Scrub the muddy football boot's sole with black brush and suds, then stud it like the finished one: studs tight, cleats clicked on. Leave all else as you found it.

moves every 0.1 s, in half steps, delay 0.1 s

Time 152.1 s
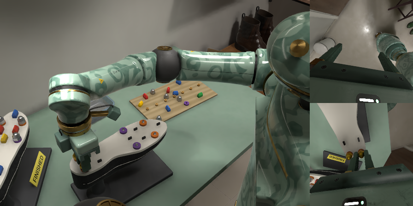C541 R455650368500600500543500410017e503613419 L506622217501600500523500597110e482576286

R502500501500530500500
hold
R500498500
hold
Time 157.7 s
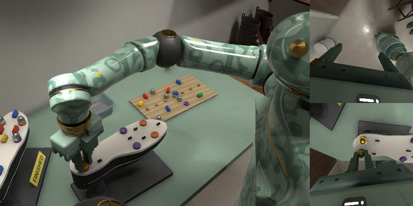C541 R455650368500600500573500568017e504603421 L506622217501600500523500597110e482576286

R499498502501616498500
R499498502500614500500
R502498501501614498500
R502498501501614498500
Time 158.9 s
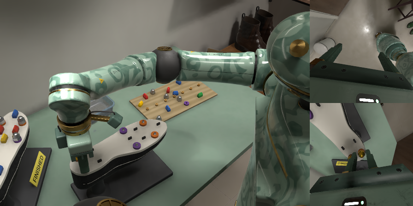C541 R455650368500600500530500405027e503612419 L506622218501600500523500597110e482576286

hold
hold
R502498499500454500500
R502500499499408502500
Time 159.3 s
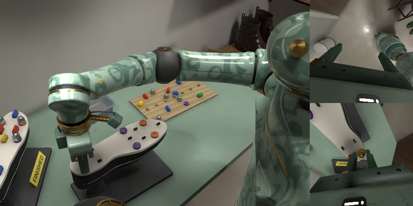C541 R455651368500600500534500406027e503612419 L506622217501600500523500597110e482576286

R500498500499388502500
R500498500499386502500
R500498500499386502500
R502500501499386502500
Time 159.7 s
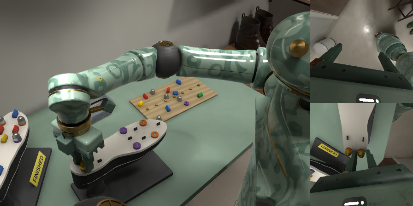C541 R455651368500600500591500460027e503607420 L506622217501600500523500597110e482576286

R502498501499386502500
R502498501499386502500
R502498501499386502500
R500498500499386502500e502486501
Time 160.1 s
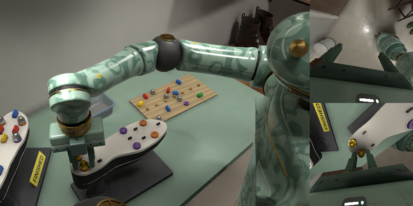C541 R455651368500600500591500541027e504603421 L506622217501600500523500597110e482576286

R500498500499386502500
R502500501499386502500
R502500501499386502500
R500500500499386502500
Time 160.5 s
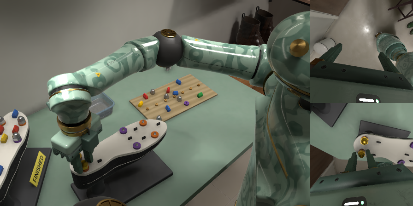C541 R455651368500600500531500595027e504599421 L506622217501600500523500597110e482576286

R500498500499386502500
R502498501499386502500
R502498501499386502500e499494498
R502498501499386502500
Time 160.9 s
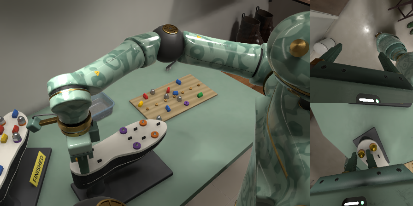C541 R455651368500600500451500587027e505597421 L506622217501600500523500597110e482576286

R500498500499386502500
R500498500499386502500
R502500499500386500500
R502500501499386502500
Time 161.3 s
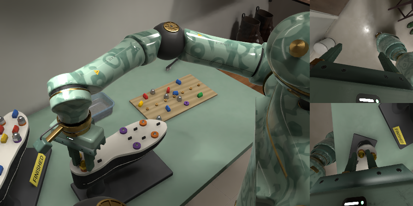C541 R455651368500600500402500522027e505594420 L506622217501600500523500597110e482576286

R501498502499386502500
R502498501499384502500
R500498500500386500500
R500500500500402500472
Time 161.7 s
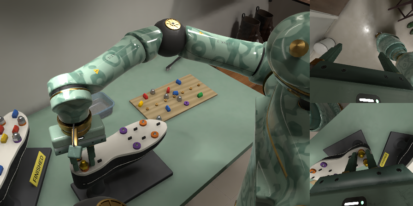C541 R455651368500600500418500442027e505592420 L506622217501600500523500597110e482576286

R500500500500478500500
R502498501500562500500
R502498501500606500500e497514505
R502498501500616500500
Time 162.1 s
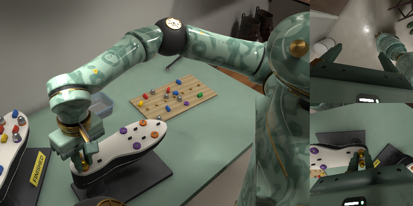C541 R455651368500600500417500444017e505593420 L506622217501600500523500597110e482576286

R502498501501614498500
R502498499501614498500
R502498499501614498500
R502498499501614498500
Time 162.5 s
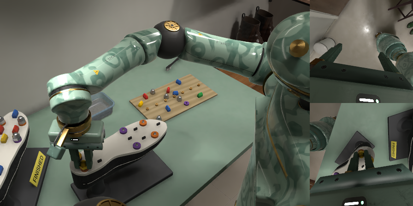C541 R455651368500600500403500524017e505595421 L506622218501600500523500597110e482576286

R502498501501614498500
R502498499501614498500
R502498499501616498500e498518501
R502498499501614498500
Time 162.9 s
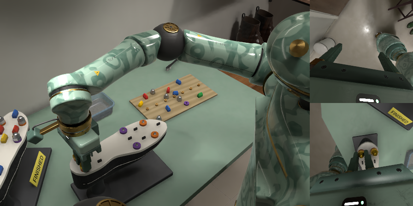C541 R455651368500600500452500588017e504597421 L506622217501600500523500597110e482576286

R502498499501614498500
R502498499501614498500
R502498499500614500500
R502498499500614500500
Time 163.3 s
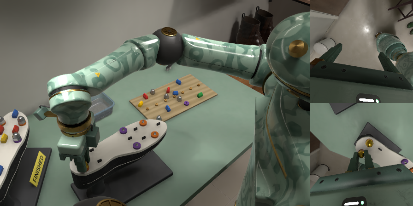C541 R455651368500600500533500594017e504600421 L506622218501600500523500597110e482576286

R502498499499616498500
R502498499499616498500e497522497
R502498499501614498500
R502498499501614498500
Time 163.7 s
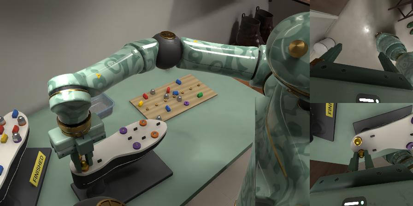C541 R455651368500600500592500539017e504604421 L506622217501600500523500597110e482576286

R502498499500614500500
R502498499500614500500
R502498499499614498500
R502498499499614498500
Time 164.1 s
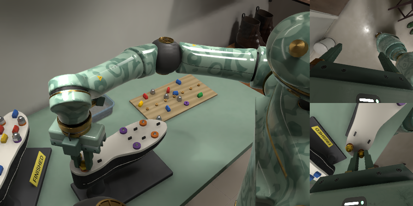C541 R455651368500600501591501458017e503608420 L506622217501600500523500597110e482576286

R502498499499612498500e500526494
R502498499499602498510
R502498499500564500500
R502500499500524500500
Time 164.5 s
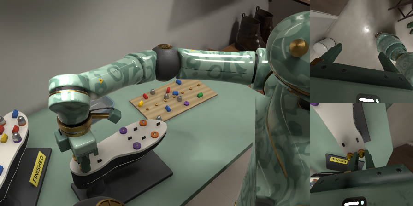C541 R455651368500600500537500407027e503612419 L506622217501600500523500597110e482576286

hold
hold
hold
R499498502500454500500
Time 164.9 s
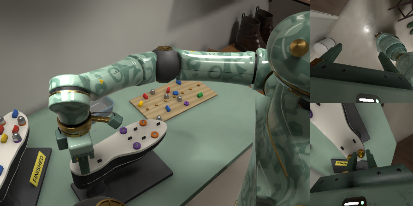C541 R455651368500600500533500406027e503612419 L506622217501600500523500597110e482576286

R499500502500408500500
R499500502499388502500
R500498500499386502500
R502498501499386502500
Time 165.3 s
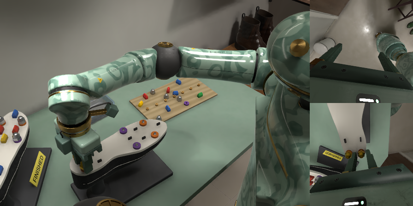C541 R455651368500600500582500443027e503607420 L506622217501600500523500597110e482576286

R502498501500386500500
R501498502500386500500
R500498500499386502500
R500500500499386502500e501490502
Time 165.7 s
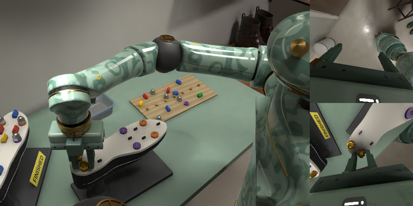C541 R455651368500600500597500523027e504603421 L506622217501600500523500597110e482576286

R502498501499384502500
R502498501499384502500
R500498500499386502500
R502498501500386500500
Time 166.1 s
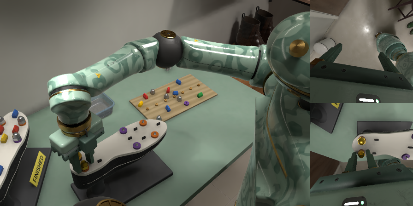C541 R455651368500600500548500588027e504600421 L506622217501600500523500597110e482576286

R502500501500386500500
R500500500499386502500
R502500501499386502500
R502498501499386502500
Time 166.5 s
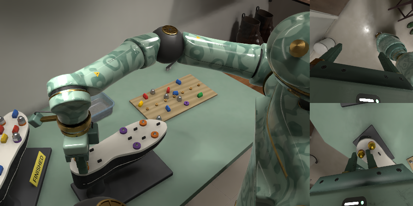C541 R455651368500600500467500594027e504597421 L506622217501600500523500597110e482576286

R500498500499386502500
R500498500500386500500e502494499
R500498500500386500500
R502498501500386500500
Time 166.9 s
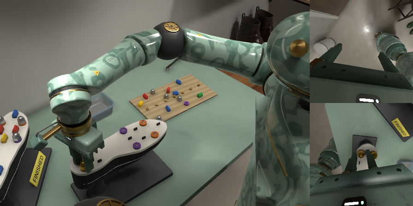C541 R455651368500600500408500540027e505595420 L506622217501600500523500597110e482576286

R502498501499384502500
R502500501499384502500
R500500500499386502500
R502498501500386500500
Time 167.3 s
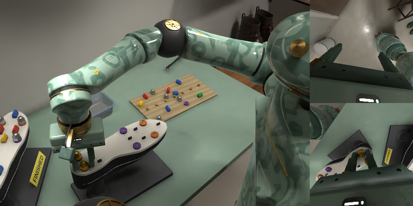C541 R455651368500600500409500458027e505593420 L506622217501600500523500597110e482576286

R500498500500400500472
R502500501500478500500
R502500501500564500500
R502500501501606498500e499512504
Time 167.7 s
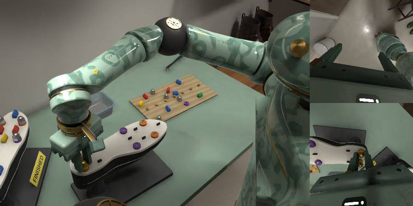C541 R455651368500600500432500426018e505592420 L506622217501600500523500597110e482576286

R502498501501614498500
R500498500501614498500
R500500500500616500500
R500498500500614500500
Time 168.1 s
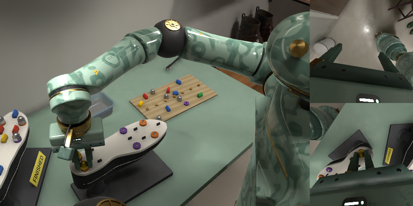C541 R455651368500600500400500500017e505594420 L506622217501600500523500597110e482576286

R500498500500614500500
R500498500500616500500e497518503
R500498500500616500500
R500498500500614500500
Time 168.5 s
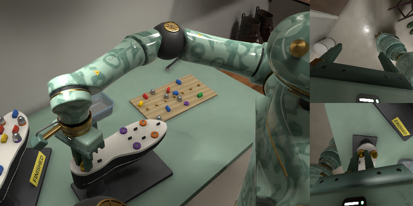C541 R455651368500600500433500575017e505597421 L506622217501600500523500597110e482576286

R498498499501614498500
R498498499499616498500
R498498499500614500500
R498498499500614500500
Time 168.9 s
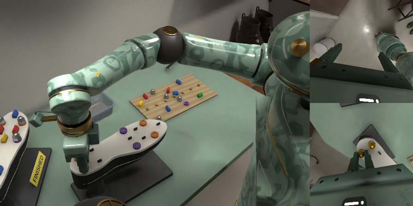C541 R455651368501600500510500599017e504599421 L506622217501600500523500597110e482576286

R498498501500614500500
R498498501500616500500
R499498502500614500500e498522501
R499498502501614498500
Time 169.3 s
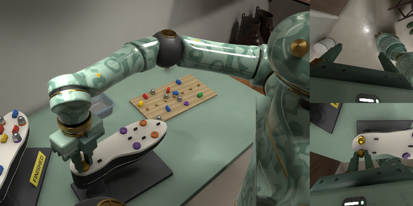C541 R455651368500600500580500559017e504603421 L506622217501600500523500597110e482576286

R499498502501616498500
R499498502501616498500
R499498502501616498500
R499498502501614498500
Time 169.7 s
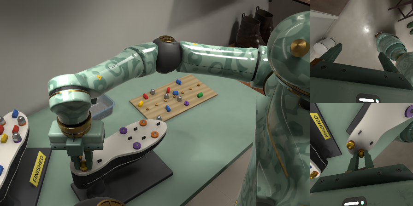C541 R455651368500600500598500480017e503606421 L506622217501600500523500597110e482576286

R501498502501614498500
R501498502501612498500
R501498502501604498510e500524494
R502498501501566498500
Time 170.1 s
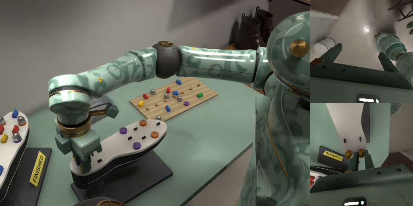C541 R455651368500600500552500415017e503611420 L506622217501600500523500597110e482576286

R502500501500526500500
R502500499500504500500
hold
hold
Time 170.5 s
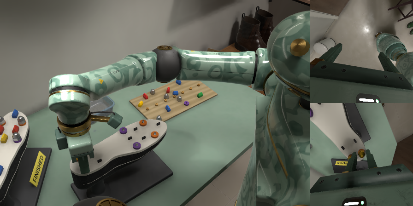C541 R455651368500600500534500406027e503612419 L506622217501600500523500597110e482576286

hold
R500498500500454500500
R501498498499408502500
R502498501499386502500
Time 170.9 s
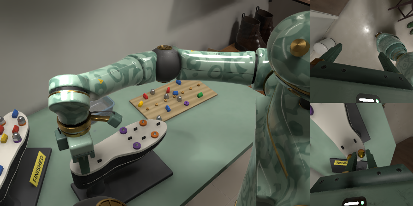C541 R455651368500600500553500416027e503610420 L506622217501600500523500597110e482576286

R502500501499386502500
R502500501500386500500
R502498501500386500500
R502498501499386502500
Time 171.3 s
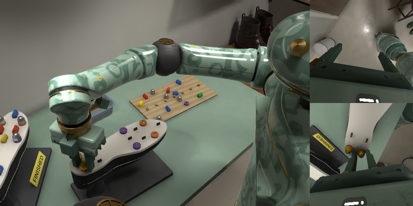C541 R455651368500600500599500483027e503605420 L506622217501600500523500597110e482576286

R500498500499386502500
R500500500499386502500
R500498500499386502500
R502498501499386502500e501488502
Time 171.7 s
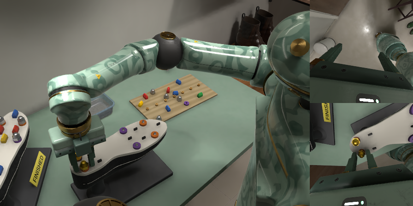C541 R455651368500600500579500561027e504601421 L506622217501600500523500597110e482576286

R502498501499386502500
R502500501500386500500
R502498501500386500500
R500498500499386502500
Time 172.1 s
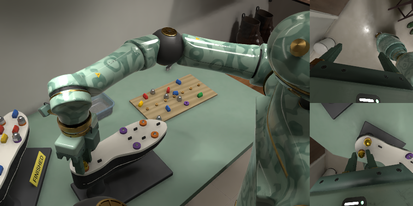C541 R455651368500600500507500600027e504598421 L506622217501600500523500597110e482576286

R500498500499386502500
R500498500499386502500
R500498500499386502500
R502500501500386500500e502496501
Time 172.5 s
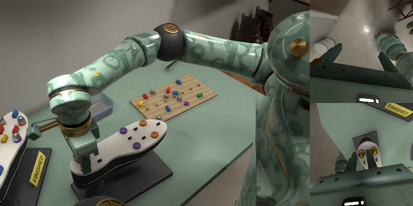C541 R455651368500600500431500573027e505595420 L506622217501600500523500597110e482576286

R502498501500386500500
R502500501499386502500
R500498500499386502500
R502500501500384500500
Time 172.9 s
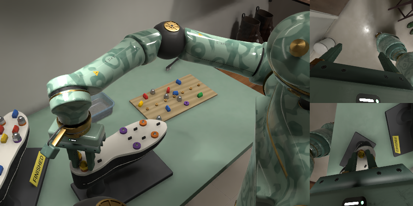C541 R455651368500600500400500498027e505594420 L506622217501600500523500597110e482576286

R502498501500386500500
R502498501499386502500
R500498500499400502472
R502500501500478500500
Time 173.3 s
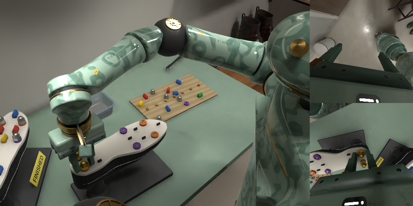C541 R455651368499600500434500425027e505592420 L506622217501600500523500597110e482576286

R500500500501562498500
R500500500501606498500
R500500500500614500500e498514506
R500500500500616500500
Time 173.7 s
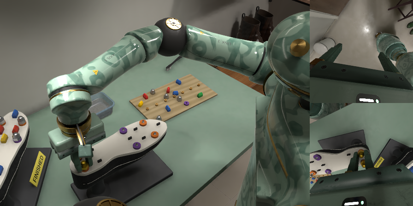C541 R455651368500600500409500459017e505593420 L506622217501600500523500597110e482576286

R500500500500616500500
R500500500500614500500
R500500500501614498500
R500500500499616498500
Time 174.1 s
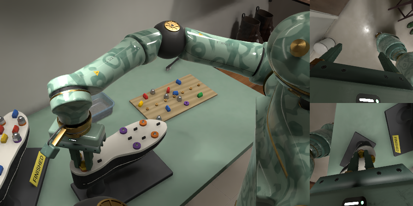C541 R455651368500600500408500540017e505595420 L506622217501600500523500597110e482576286

R500500500500614500500e497518503
R500500500500614500500
R501500498500616500500
R501500498501616498500
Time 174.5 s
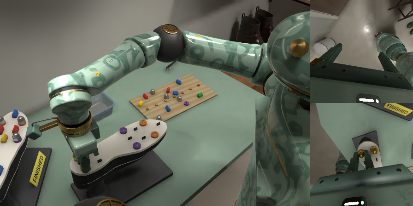C541 R455651368500600500468500595017e504598421 L506622217501600500523500597110e482576286

R501500498499614498500
R500500500498614499500
R500500500500614500500
R500500500501614498500
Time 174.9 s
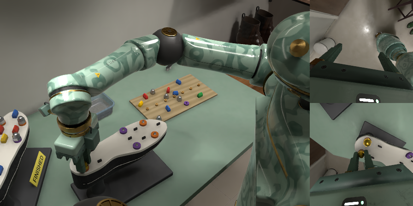C541 R455651368500600500549500587017e504600421 L506622217501600500523500597110e482576286

R501500498501616498500e500522500
R501500498501616498500
R501500498500614500500
R501498498500614500500
